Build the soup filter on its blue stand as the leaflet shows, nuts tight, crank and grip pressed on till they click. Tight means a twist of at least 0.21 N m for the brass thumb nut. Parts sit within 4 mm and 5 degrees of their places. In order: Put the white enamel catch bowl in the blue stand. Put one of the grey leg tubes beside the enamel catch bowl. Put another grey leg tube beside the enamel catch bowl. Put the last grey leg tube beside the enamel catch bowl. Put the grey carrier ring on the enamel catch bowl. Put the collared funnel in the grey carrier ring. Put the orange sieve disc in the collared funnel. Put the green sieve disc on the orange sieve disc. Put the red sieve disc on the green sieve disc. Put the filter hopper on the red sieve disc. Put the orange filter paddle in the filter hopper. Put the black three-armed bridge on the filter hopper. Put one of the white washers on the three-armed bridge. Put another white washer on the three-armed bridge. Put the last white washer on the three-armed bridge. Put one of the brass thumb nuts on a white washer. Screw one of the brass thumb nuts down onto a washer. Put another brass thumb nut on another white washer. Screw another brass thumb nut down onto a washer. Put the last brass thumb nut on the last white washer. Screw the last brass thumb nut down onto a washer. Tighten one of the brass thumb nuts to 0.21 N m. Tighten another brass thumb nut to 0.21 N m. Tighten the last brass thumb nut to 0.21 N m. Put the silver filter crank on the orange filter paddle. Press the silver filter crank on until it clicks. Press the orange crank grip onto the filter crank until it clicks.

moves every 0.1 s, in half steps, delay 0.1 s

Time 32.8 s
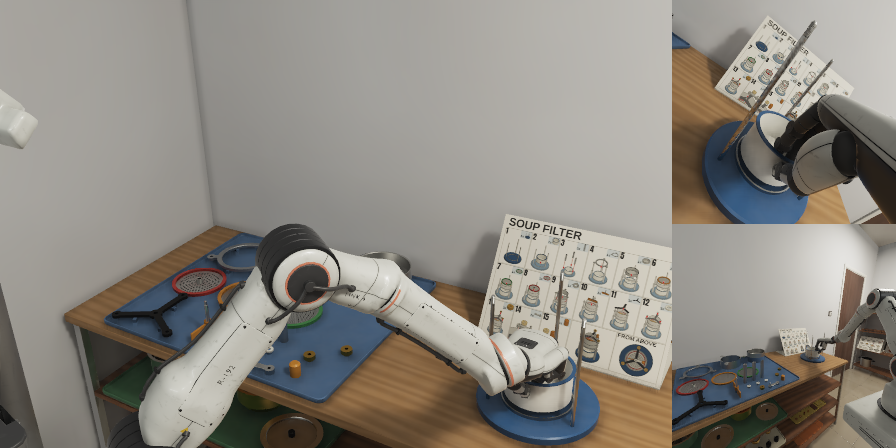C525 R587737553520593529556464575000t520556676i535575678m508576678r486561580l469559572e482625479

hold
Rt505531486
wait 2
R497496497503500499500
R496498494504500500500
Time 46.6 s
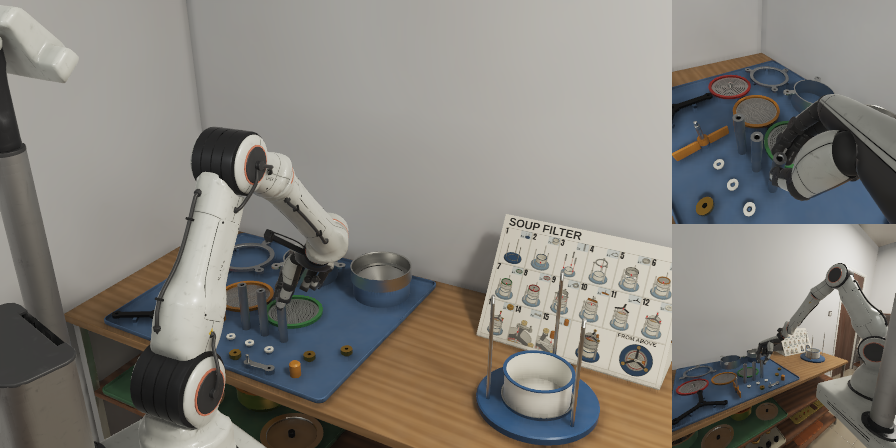C525 R461729635458591503508500600013t521549676i534585678m509583678r486557590l470556581e454604531

Rr500500496
Rr500501496l500501497
Rt502515496r500501496l500501497
R499496497
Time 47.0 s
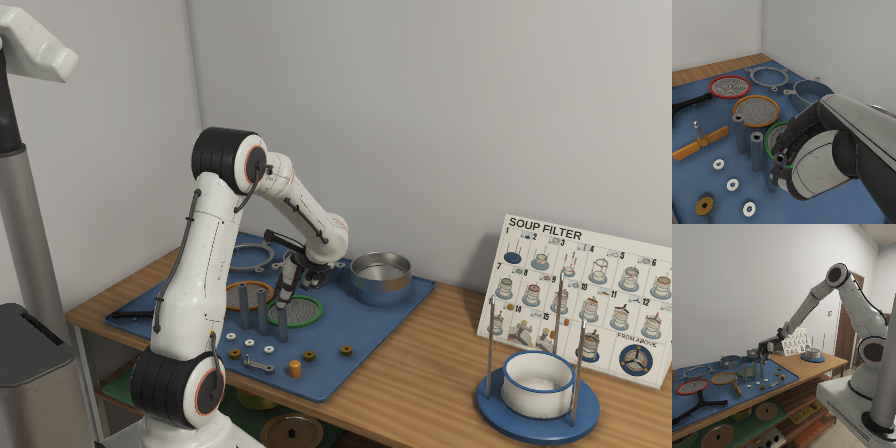C525 R461729635458591503508500600013t521550676i534584678m508583678r486558584l470558576e454604531

R499490497r499501497l500501497
R501484498
R502474496i498492497r499502498l500501498
R502462494
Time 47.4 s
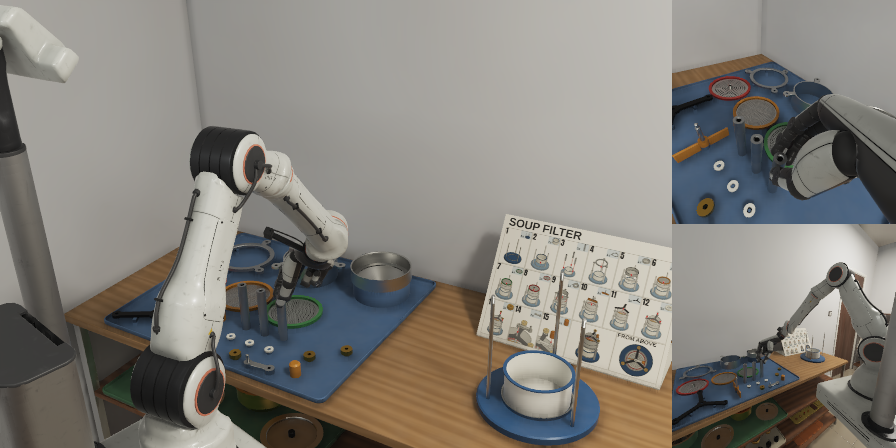C525 R461726635458591503508500600013t521550677i534584678m508583678r486559581l469559573e454603529

R514438488
R530420480500502500500r500502499
R554424464500510500500
R578434448500516500500
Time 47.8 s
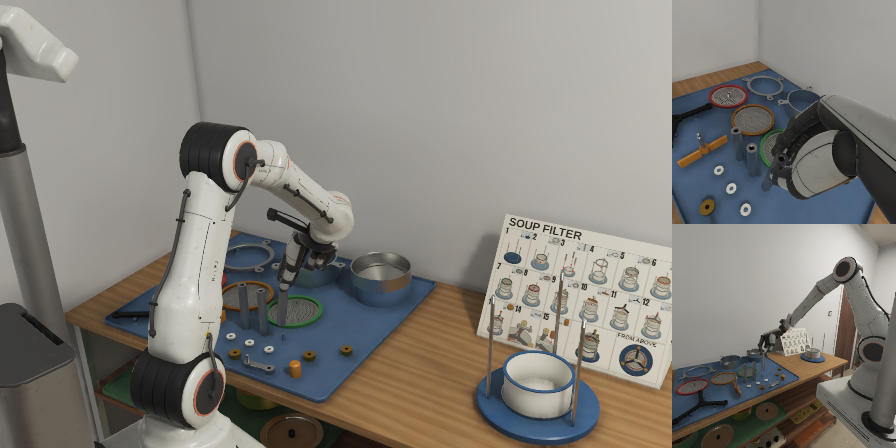C525 R465713633458591504510499600012t522550677i534584678m508582678r486560580l469559572e452599523

R591438439499518502500
R596438436497518501500
R599436435498518499500
R601434436498518499500
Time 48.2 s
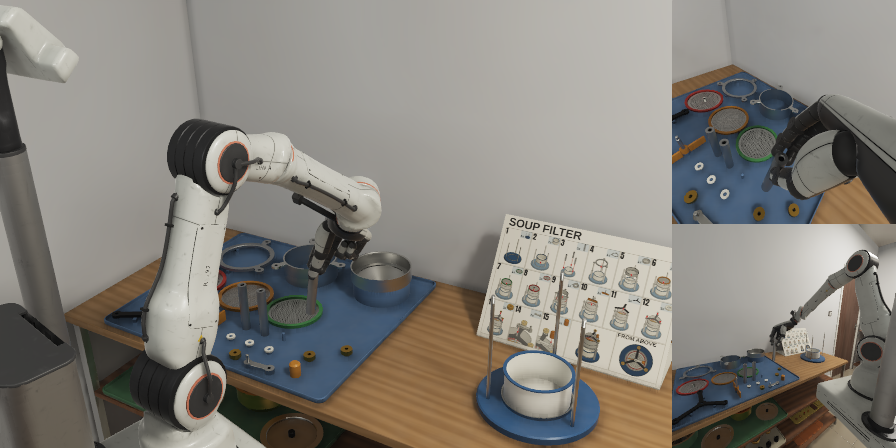C525 R488698619459591512526499597012t522550677i534584678m508582678r486561580l469559572e450594508

R598436437497518501500
R598436437497518501500
R598436437498518499500
R599434435498518499500
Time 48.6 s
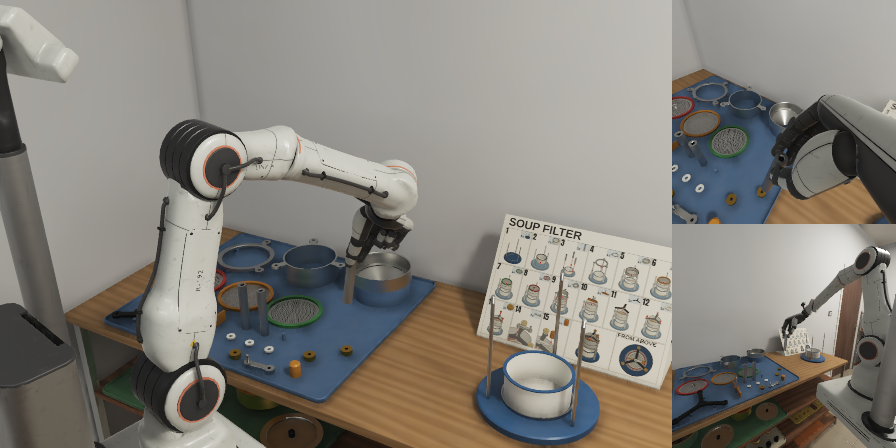C525 R509684606461590517539499592012t522550677i534584678m508582678r486561580l469559572e450592502

R601434436498518499500
R600436438498518499500
R601434436498518499500
R599434435498518499500
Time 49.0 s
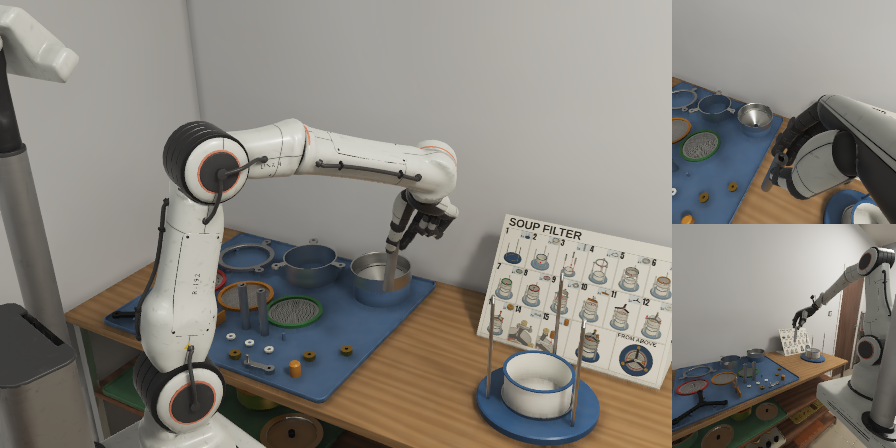C525 R531670592464590523552499586012t522550677i534584678m508582678r486561580l469559572e452592499

R599436435498520499500
R601438436498522499500
R602442434500524500500
R605450431500526500500
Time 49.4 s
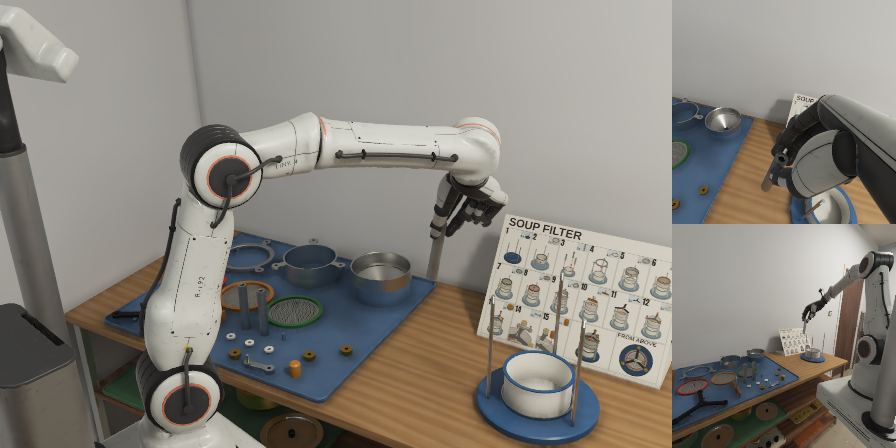C525 R553657579468590528565500576012t522550677i534584678m508582678r486561580l469559572e458594497

R607464432498520499500
R609476431498516499500
R612490430500512500500
R609500431501512498500
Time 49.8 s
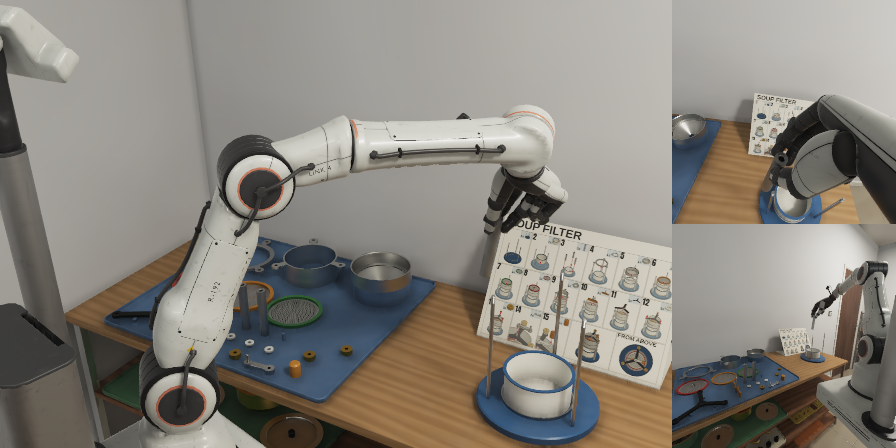C525 R577652564471590532574501567012t522550677i534584678m508582678r486561580l469559572e473600496

R603510435501512498500
R595514440501512498500
R583516446501512498500
R571514454499512497500
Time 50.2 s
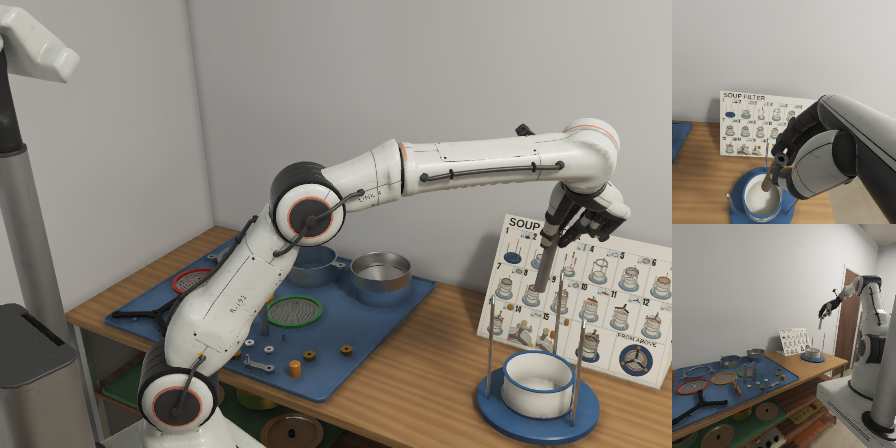C525 R596654552473590534579500561012t522550677i534584678m508582678r486561580l469559572e486608495

R556510465499510497500t500515495m501493497
R544508473501508498500
R532506481
R521502487501504498500
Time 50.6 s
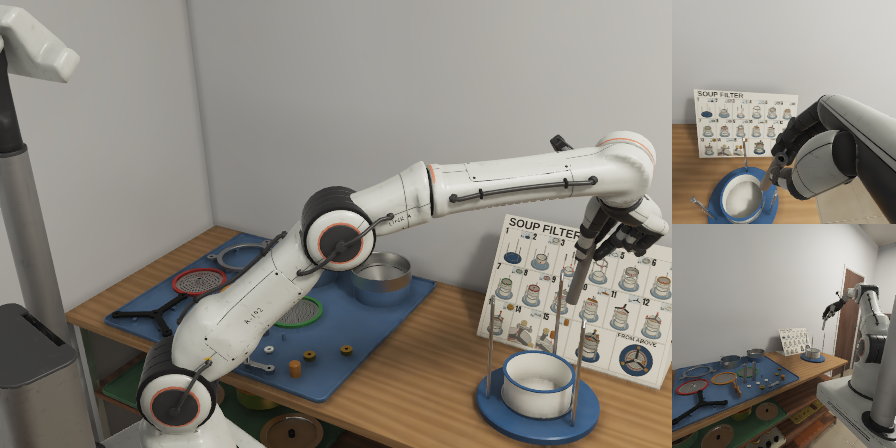C525 R609657544476590535583500556012t521550676i534584678m509582678r486561580l469559572e498618492

R508498492
R499496497
hold
hold
hold
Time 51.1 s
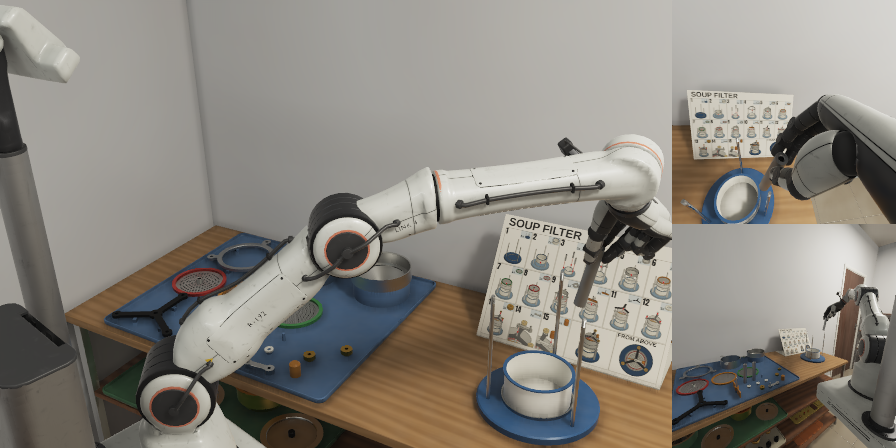C525 R611657543476590536583500555012t521550676i534584678m509582678r486561580l469559572e499619492

hold
R495498502
hold
R495496502
hold
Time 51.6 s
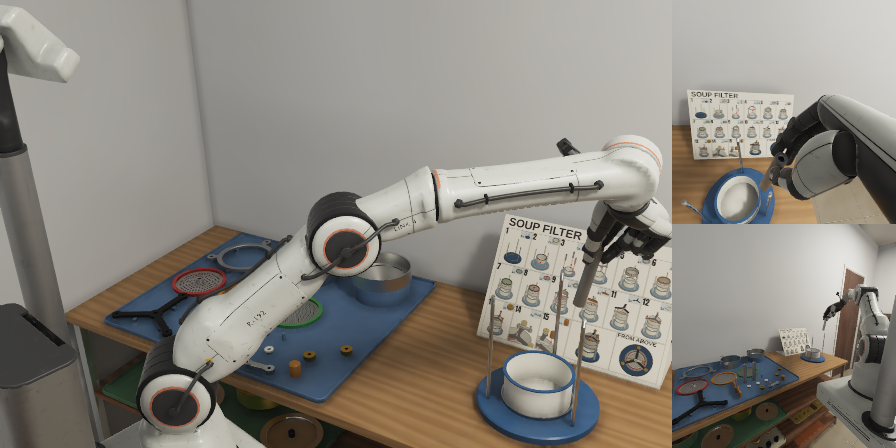C525 R610657544477590536583500555012t521550676i534584678m509582678r486561580l469559572e498619492

hold
hold
R498500495
R499502493
R501504492
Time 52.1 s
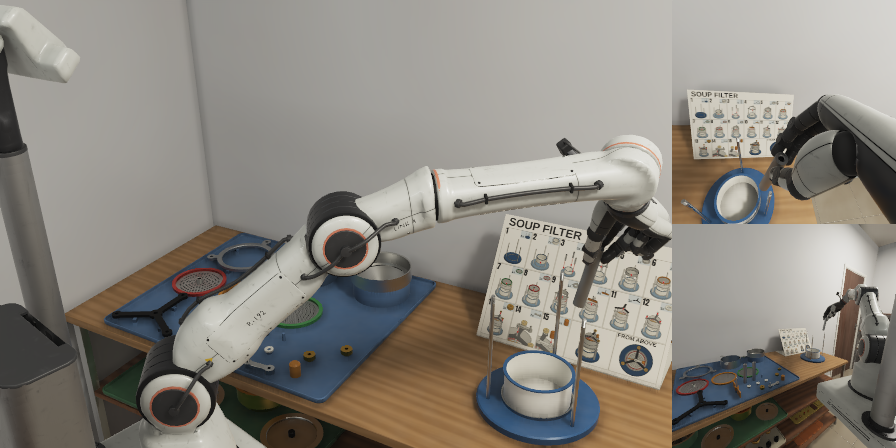C525 R611658543477590536583500555012t521550676i534584678m509582678r486561580l469559572e498619492

R501504492
R499506491
R499506493
R499504493t501514495
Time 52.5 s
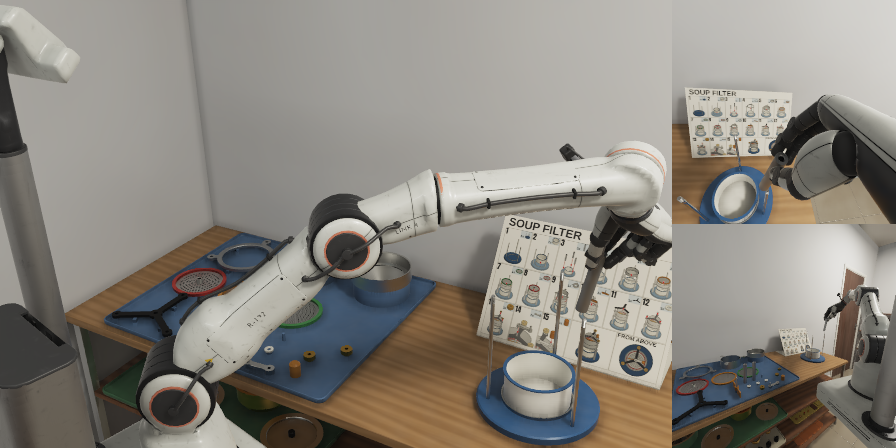C525 R611660541477590536583500555012t521550676i534584678m509582678r486561580l469559572e499619491

R499504491
R499504491
R500506494
R500506496
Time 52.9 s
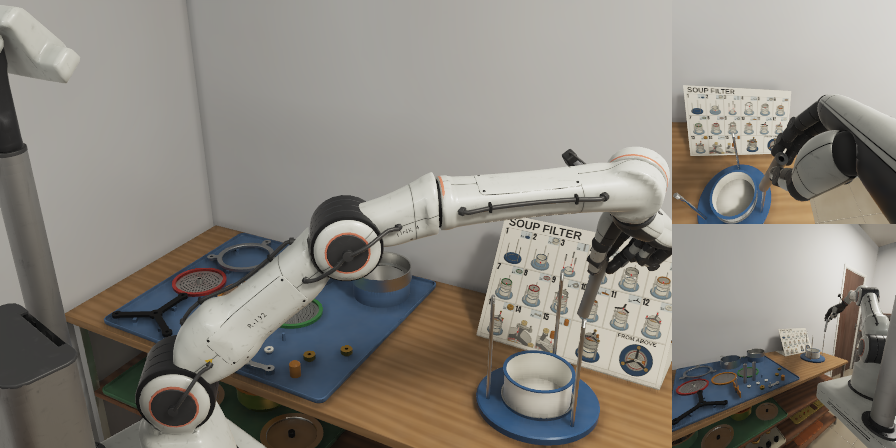C525 R612661540477590536583500555012t521550676i534584678m509582678r486561580l469559572e499620491

R497506497
R496506498
R496504500
R497506501
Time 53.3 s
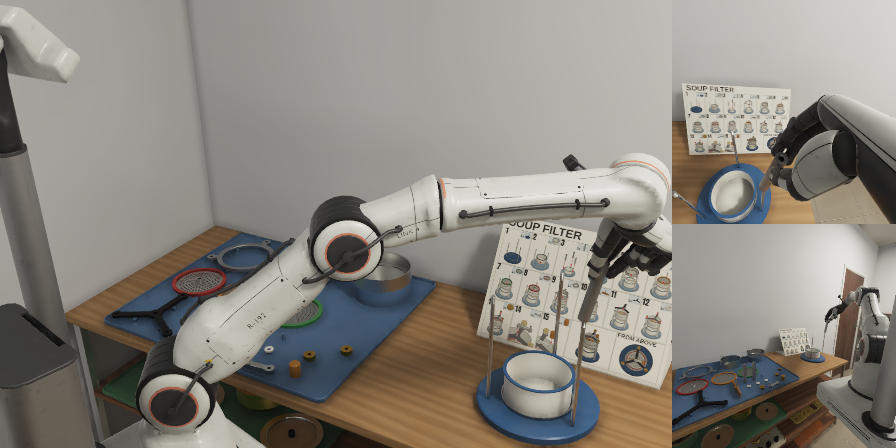C525 R612663539476590536583500555012t521550676i534584678m509582678r486561580l469559572e499620490

R497506501
R496508500
R496506500
R496504498
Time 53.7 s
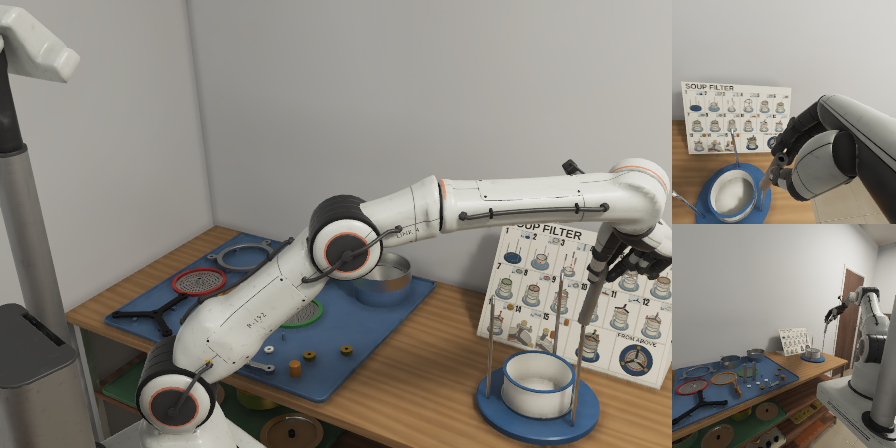C525 R612665540477590536583500555012t521550676i534584678m510582678r486561580l469559572e499619491

R496504498
R496502498t502514496m499493496
R497500501
hold
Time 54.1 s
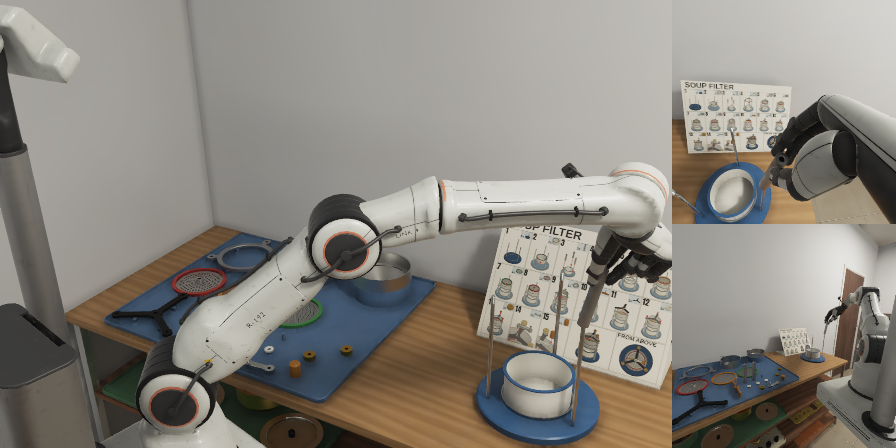C525 R612666539477590536583500555012t522550676i534584678m509582678r486561580l469559572e499619491

hold
R490506502
R483516508
R479530515
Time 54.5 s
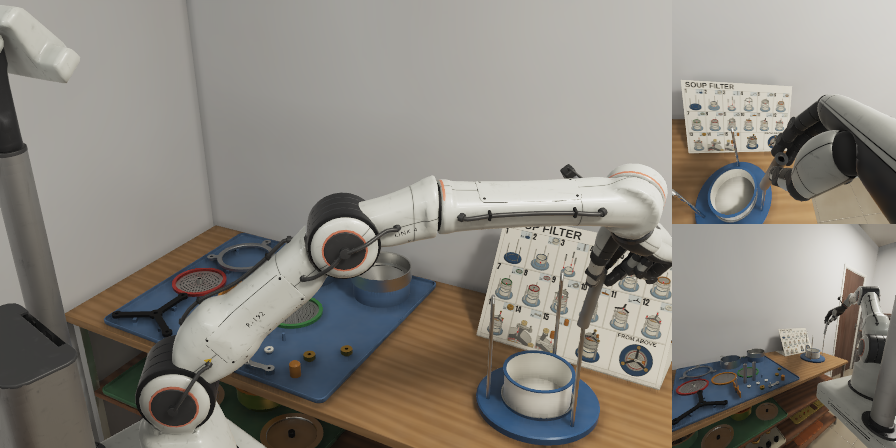C525 R611667540477590536583499555012t522549676i534584678m509582677r486561580l469559572e498618491

R476544516
R482562512
R489570506
R495584502
